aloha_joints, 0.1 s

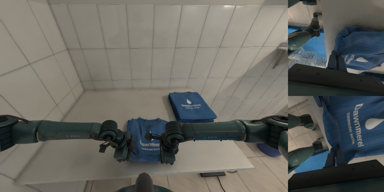R joints 70 37 -99 118 -115 74 -1, 341 -83 881, 2 11 -99, 100 -6 1, 7. L joints 71 40 -101 116 -107 53 -18, 349 46 883, -2 -41 -91, 100 -7 1, 5. Torso joints 462. Base. Head 0 36. Camera 117 0 1406, 81 0 -59, 0 -100 0
[1.234, 0.701, -1.757, 2.019, -1.867, 0.918, -0.306, 0.05, 1.224, 0.639, -1.719, 2.068, -2.001, 1.288, -0.022, 0.06, 0.462, 0.000, 0.000, 0.000, 0.001, 0.629]

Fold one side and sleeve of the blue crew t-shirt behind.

[1.196, 0.699, -1.775, 2.012, -1.899, 0.898, -0.300, 0.04, 1.184, 0.638, -1.738, 2.061, -2.033, 1.260, -0.016, 0.07, 0.462, 0.000, 0.000, 0.000, 0.003, 0.629]
